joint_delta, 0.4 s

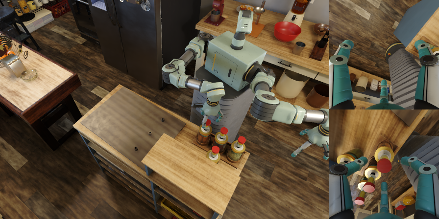R joints 92 -10 -77 94 138 -128 -47, 364 149 228, 0 0 -100, -96 -28 0, 85, tips 0 -51 147, 44 26 147, -44 26 147. L joints 115 20 77 114 -82 -101 60, 164 587 281, 0 0 -100, 96 -27 0, 142, tips 0 82 147, 71 -41 147, -71 -41 147. Torso joints 385. Base. Camera 990 540 1221, -39 -48 -79, -76 64 -1

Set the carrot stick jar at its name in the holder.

R603510518516598517520501t500500500i500500500m499500500 B500500500
